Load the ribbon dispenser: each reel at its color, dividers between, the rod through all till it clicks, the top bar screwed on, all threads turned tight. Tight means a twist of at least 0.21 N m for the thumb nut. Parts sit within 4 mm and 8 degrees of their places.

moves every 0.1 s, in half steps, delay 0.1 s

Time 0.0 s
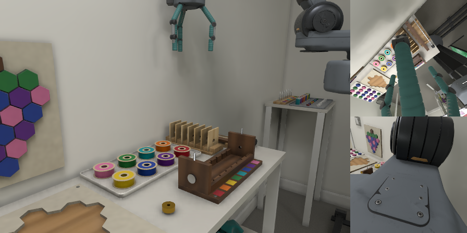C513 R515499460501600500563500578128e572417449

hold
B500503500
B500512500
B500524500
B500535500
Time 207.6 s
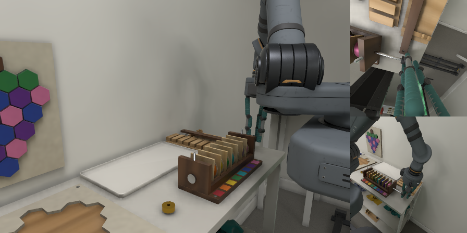C513 R571569449493599491464506593026e567454416

R465500457
R468500460
R475500470
R485500480
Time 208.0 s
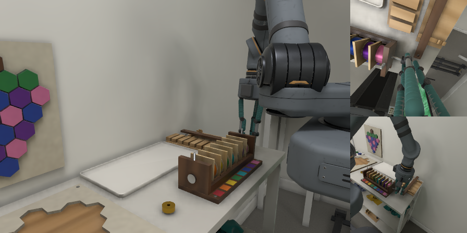C513 R563569440493599491464506593026e563451409

R489500487
R493498492
R496498495
R497500497
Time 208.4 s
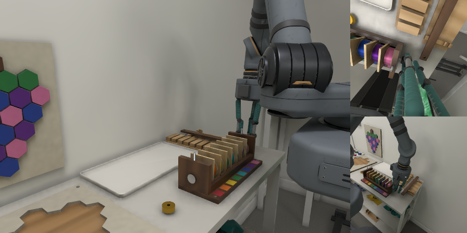C513 R560569436493599490464506593026e562450406

Re500504494
hold
hold
hold
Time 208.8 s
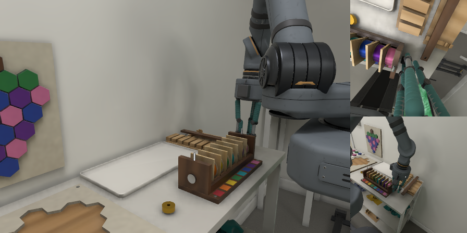C513 R560569436493599490463507593026e562451406

R499500498
R497500497
R496500493
R493500492
R492500490
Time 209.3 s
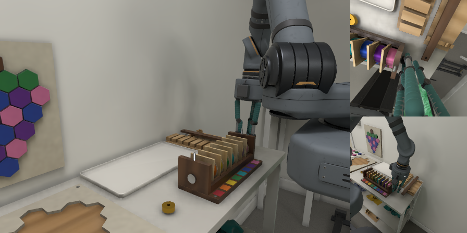C513 R559569435493599490464506593026e562451405

R489500487
R488500483
R485500480
R482500477
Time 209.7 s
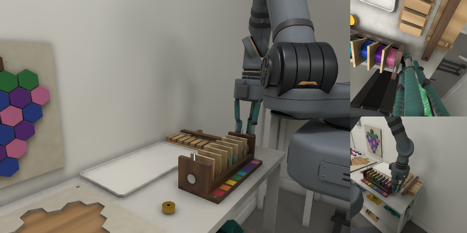C513 R559569435494599492463505593026e561450404

R480500473
R497500497498500501500
R497498499497500503500
R497498499
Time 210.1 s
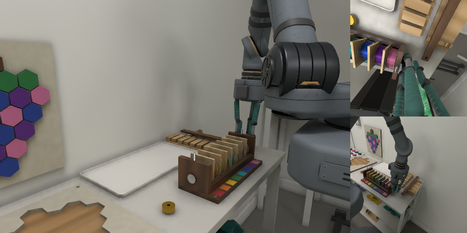C513 R559569435495600493463505593026e561450403

hold
R497498497498500501500
hold
R497498499496500501500
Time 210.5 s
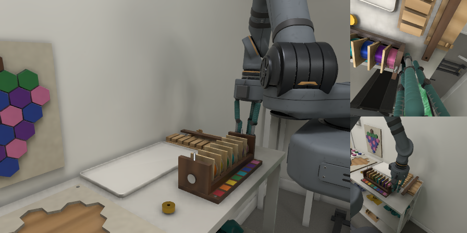C513 R559569435494600492463505593026e561450404

R501498502
hold
R501498504
hold
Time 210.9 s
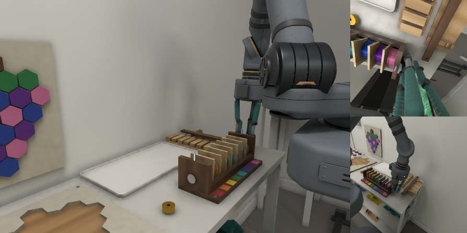C513 R559569435493599491463506593026e561451405

hold
R500500500500500500500
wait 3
R501500502500500500513
hold
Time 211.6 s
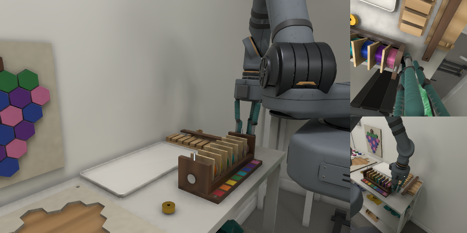C513 R559569435493599491463506593026e562451405

hold
hold
R499500498
hold
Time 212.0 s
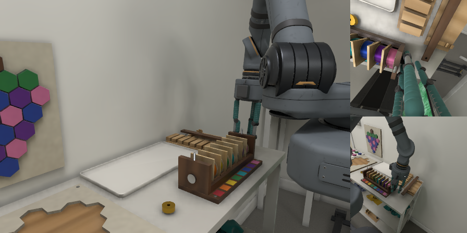C513 R559569435493599491463506593040e562451405

R500500500
R503498501
R501492504
R501482508
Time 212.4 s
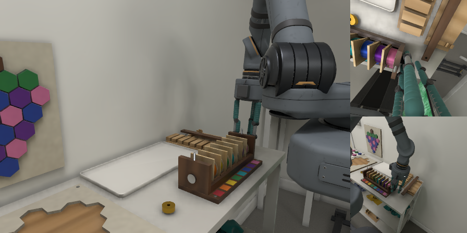C513 R559569435493599491463506593040e562451405

R496472514500504500500
R490462527499518498500
R487462538499536496500
R483474544498556494500
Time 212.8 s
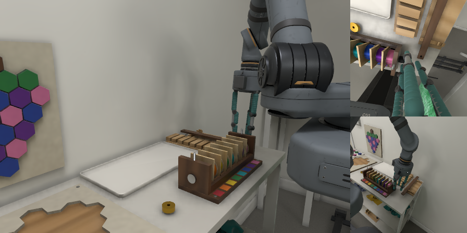C513 R559563439493599491469506595040e561449404

R479488545499574492500
R472496543499584492500
R468498542500590494500
R467500540500590494500
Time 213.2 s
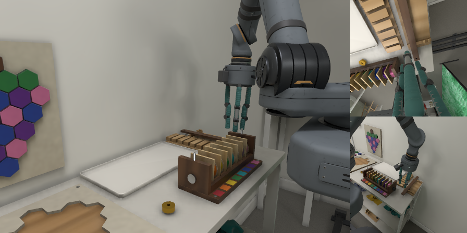C513 R553559450495600494530508595040e558450407

R467500540503590495500
R465500541503590495500
R464500539503590497500
R464502539503590497500e480524511
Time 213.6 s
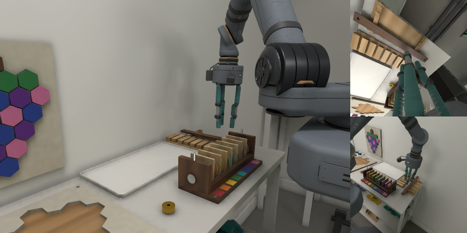C513 R545559459497600497584504554040e554453412

R468504538503586497500e481524513
R472514530503576497500
R479524526503558497500
R487528517502534499500
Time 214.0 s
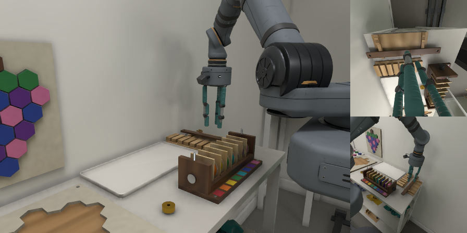C513 R539561465500600499600500502040e549458416

R492524507503516501500
R498514501
hold
R500500500500500500500
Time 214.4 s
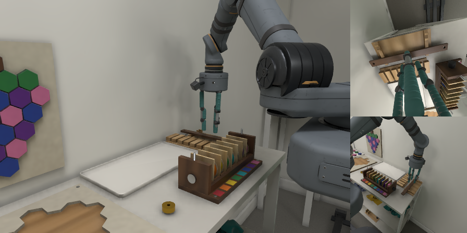C513 R537566468500600500599500485040e547461419

hold
hold
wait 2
R502510499500500500509
R502520499
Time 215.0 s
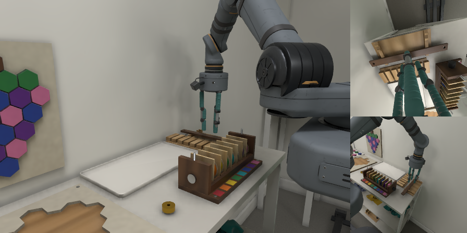C513 R537566468500600500599500485040e548461419

R501528497
R500532500
R500526500
R500516500
